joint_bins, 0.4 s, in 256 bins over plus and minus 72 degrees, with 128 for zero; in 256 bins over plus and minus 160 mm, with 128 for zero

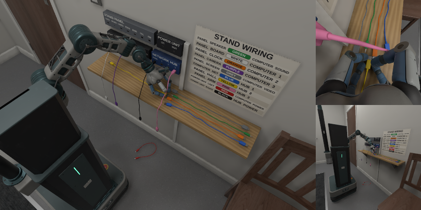R joints 84 27 46 84 33 24 171, -272 -598 799, -57 -12 -81, 41 82 -41, 21, tips 0 -14 157, 21 0 124, 0 26 157, -26 0 157. Torso joints 492. Base. Camera -701 50 1693, 36 -49 -80, -80 -60 0

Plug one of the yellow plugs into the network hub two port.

128 128 129 128 128 127 128 35 128 128 128 128 128 128 128 129 129 127 128 128 128 128 128 128
